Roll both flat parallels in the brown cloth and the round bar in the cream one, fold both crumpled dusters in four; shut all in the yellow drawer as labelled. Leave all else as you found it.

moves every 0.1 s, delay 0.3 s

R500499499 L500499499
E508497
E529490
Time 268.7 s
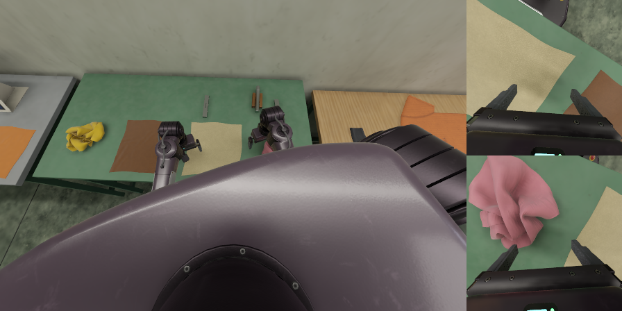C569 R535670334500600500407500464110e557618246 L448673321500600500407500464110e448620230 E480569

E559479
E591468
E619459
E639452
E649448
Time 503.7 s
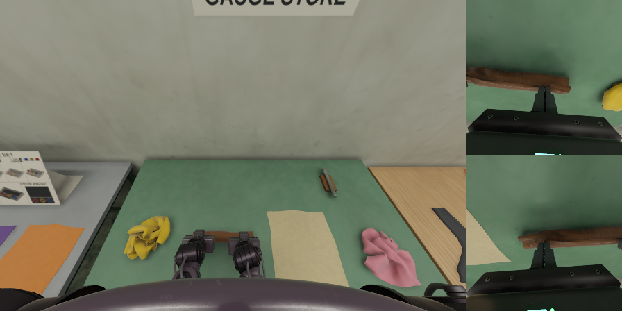C549 R512682296499589545400500499002e587620240 L470682298500589545400500499001e441611193 E500549

hold
hold
R501501497 L499501497
R501503496500501500510 L499502496500500500510
R500502497500500500507 L500502496500500500508
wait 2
L500499500
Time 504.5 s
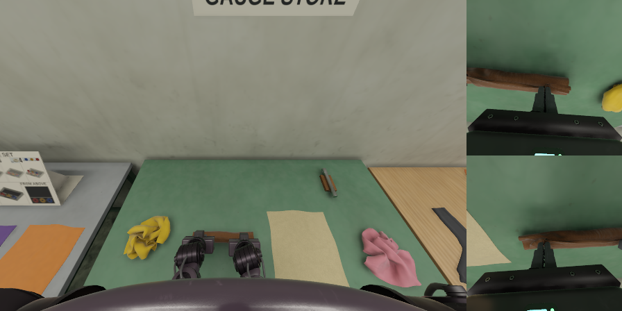C549 R512683295500589545400500499002e587620239 L470682297500589545400500499001e441610193 E500549

L500499500500500500497
hold
L500499499500500500507
hold
L500500499
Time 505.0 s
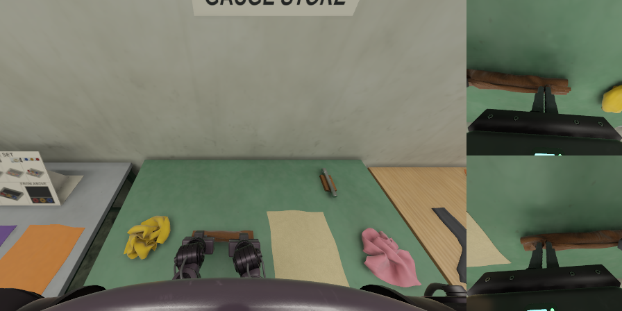C549 R512683296499589545400500499007e587620239 L470682297500589545400500499002e441610193 E500549

hold
hold
R500500499
R500501498 L500501498
R500503497 L500503496
R500505495 L500505494
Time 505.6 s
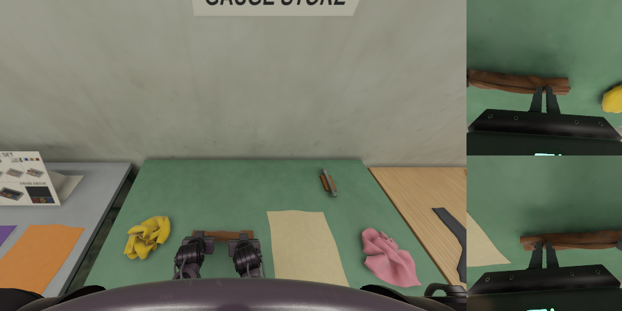C549 R512683296499589545400500499007e587620239 L470683297500589545400500499008e441610193 E500549

R500505494 L500506493
R500504493 L500505492
R500503493500500500507 L500503491500500500506
R501501492 L499501491
R501498492500501500513 L498499491501500500512
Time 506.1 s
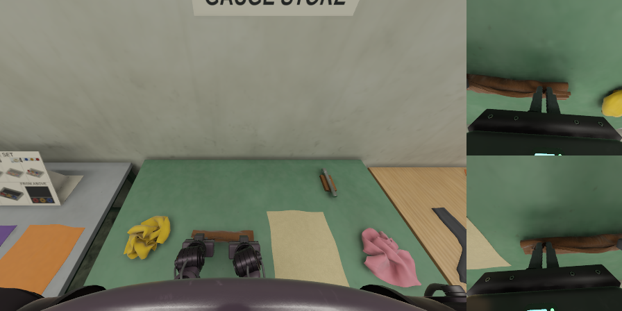C549 R512686293499589545400500499007e587620238 L470685294500589545400500499008e440609191 E500549

R502496492 L498497492
R503494494500500500505e505498504 L497495494500500500503
R508492497 L494492497
R512489501500500500503 L491490499499500500504
R519486503499500500500 L487487502
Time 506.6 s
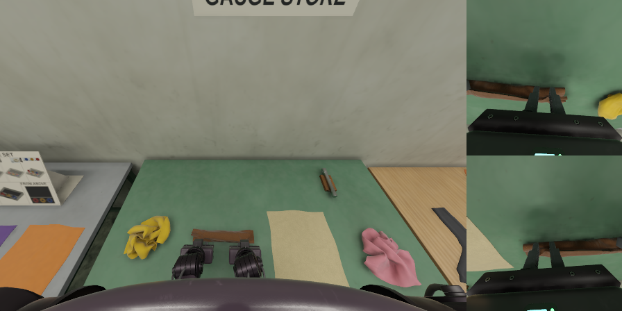C549 R513684290500589545400500499024e588619238 L469684291500589546400500499023e439606188 E500549

R525483505499500500504 L482484505499500500503
R531481507498500500500 L479480507498500500500
R532481509498500500500 L478479508498500500500
R520487506 L486487505
L495496501
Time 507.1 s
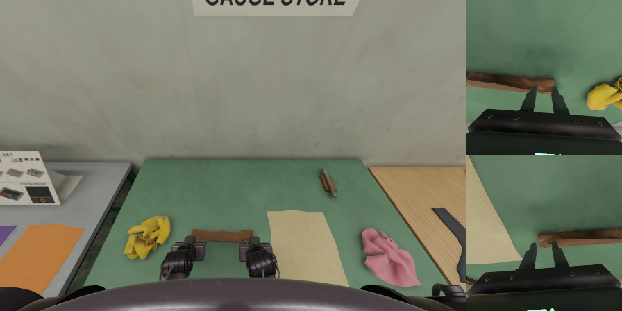C549 R525676292499590543400500499031e600613236 L461676292500590544400500499030e435604187 E500549

hold
R500500500
hold
R500500499
R501499501500500500503
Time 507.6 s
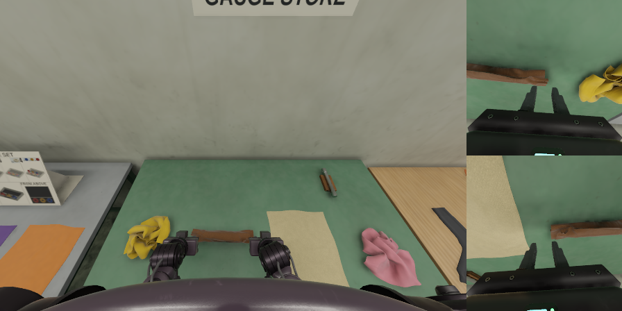C549 R530673294500590543400500499031e604609234 L457673294500590543400500499030e434604186 E500549

R507497514
R514496526499500500504
R518495532
R520496532499500500507
R520497532499500500500
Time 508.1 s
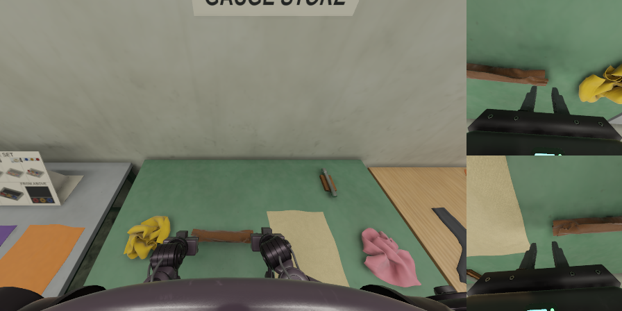C549 R534672302500591542400500499035e604609228 L457673294500590543400500499030e434604186 E500549

R521497533498500500500
R521497534498500500500
R521499534498500499500
R521499535497500499500
R521500535496500500503
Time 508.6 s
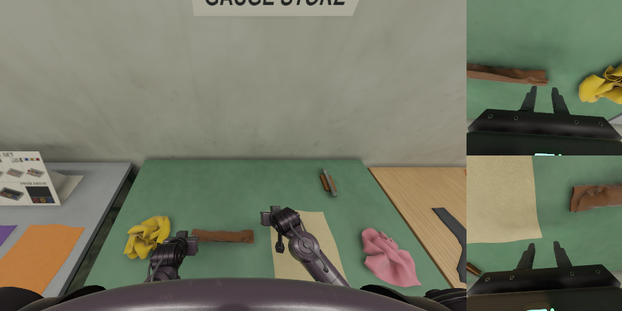C549 R545671321499592538400500499038e581618216 L457673294500590543400500499030e434604187 E500549

R521500534496501500500
R520500534495501500500
R520501534494501500500
R521502533493501500500
R522502533492501500500
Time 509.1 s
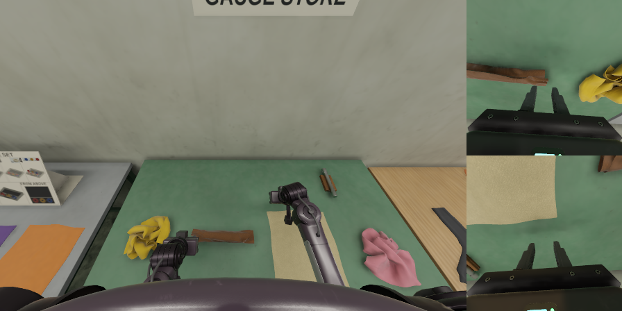C549 R555671339500595531400500500041e563625232 L457673294500590543400500499030e434604186 E500549

R522502534492501500500
R522503535491501500500
R521503532491501500500
R513500518495501500500
R504499504
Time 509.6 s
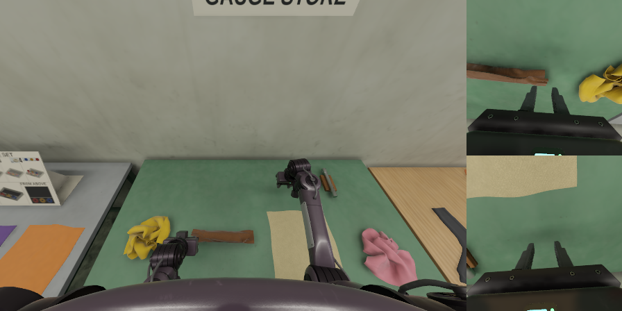C549 R568674360500599513400499502041e561622260 L457673293500590543400500499030e434604186 E500549

hold
hold
hold
hold
R500500501
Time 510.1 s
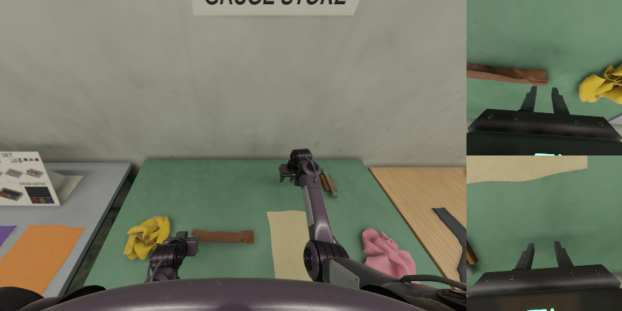C549 R570674363500599511400499502041e562619267 L457673293500590543400500499030e434604186 E500549

R499500501
hold
hold
R500499499
hold
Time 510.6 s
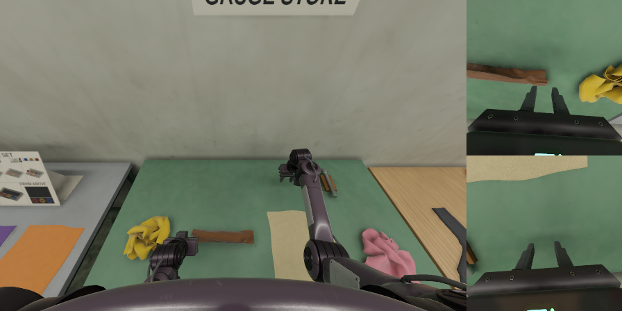C549 R570674363500599511400500502041e562619267 L457673293500590543400500499030e434604185 E500549

B500497500
B500490500
B501479500
R503500499500500500500 L503499498499500501500 B501469500
B501459500
